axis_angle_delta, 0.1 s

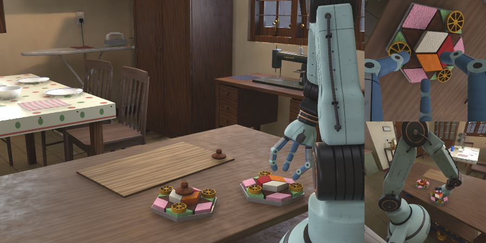R -345 -252 73, 24 -27 -93, -22 -95 22, 55, tips 0 -36 147, 30 17 146, -31 18 147. Base. Camera 846 243 551, -78 -57 -25, -59 81 -1

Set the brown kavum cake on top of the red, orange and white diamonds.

position: -2.6 -5.5 0.7; rotation: -0.17 0.89 0.42 7.4; gripper: 5.5; index: 0.1 0.0 0.0; middle: 0.0 -0.1 -0.1
base: 0.0 0.0 0.0
